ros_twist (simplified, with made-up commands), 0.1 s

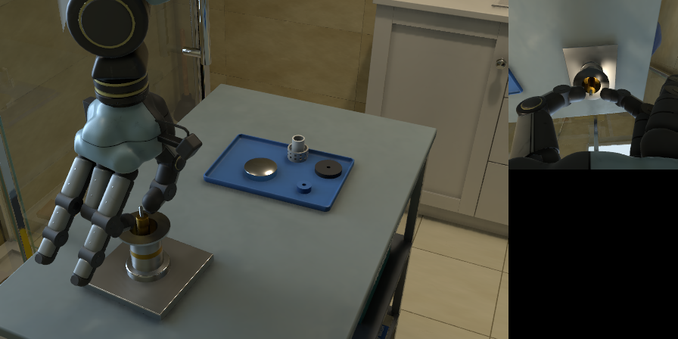R 754 267 954, 0 0 -100, 5 100 0, 23, tips 0 -24 158, 30 123 159, 0 22 160, -30 123 159. Camera 290 726 1462, 44 -70 -57, -85 -53 0

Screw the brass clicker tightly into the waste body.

twist: {linear: {x: -0.004, y: -0.004, z: -0.001}, angular: {x: -0.01, y: 0.04, z: 1.82}}
gripper: {position: 0.023}
thumb: {thumb_x: 0.000, thumb_y: 0.000, thumb_z: 0.000}
index: {index_x: 0.000, index_y: 0.000, index_z: 0.000}
middle: {middle_x: 0.000, middle_y: 0.000, middle_z: 0.000}
ring: {ring_x: 0.000, ring_y: 0.000, ring_z: 0.000}
